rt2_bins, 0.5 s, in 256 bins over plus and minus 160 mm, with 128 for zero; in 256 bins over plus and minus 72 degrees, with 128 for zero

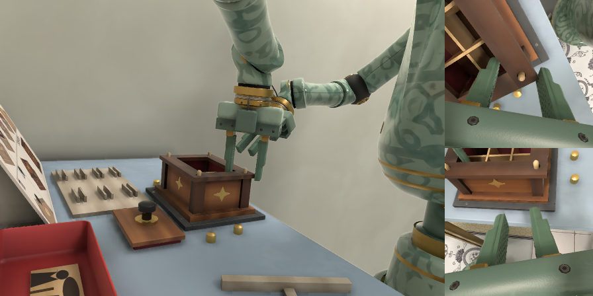R 416 69 99, 20 76 -62, 97 -25 0, 26. L 351 214 84, 2 0 -100, -96 -26 -2, 44. Base. Camera 100 756 231, 48 -86 -18, -86 -50 9

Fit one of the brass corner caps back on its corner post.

0 128 128 128 128 128 128 195 128 128 131 128 128 128 121 128 128 128
